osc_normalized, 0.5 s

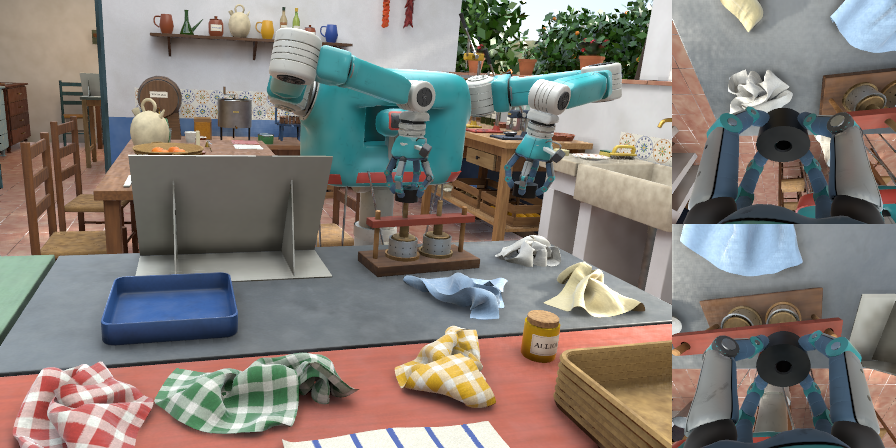R 316 -63 184, -1 0 -100, -76 -65 1, 47, tips 0 -30 122, 30 0 122, 0 30 123, -30 0 123. L 371 220 198, -17 -1 -98, 64 -76 -11, 47, tips 0 29 123, 30 0 123, 0 -31 122, -31 0 123. Base. Camera 1489 -644 452, -91 32 -26, 32 95 4

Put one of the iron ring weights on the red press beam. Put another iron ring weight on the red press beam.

[0.001, 0.002, -0.068, 0.000, 0.000, 0.000, 0.49, 0.000, 0.000, 0.000, 0.000, 0.000, 0.000, 0.000, 0.000, 0.000, 0.000, 0.000, 0.000, 0.000, 0.000, 0.000, 0.000, 0.000, 0.000, 0.49, 0.000, 0.000, 0.000, 0.000, -0.006, 0.000, 0.000, 0.000, 0.000, 0.000, -0.006, 0.000, 0.000, 0.000, 0.000]
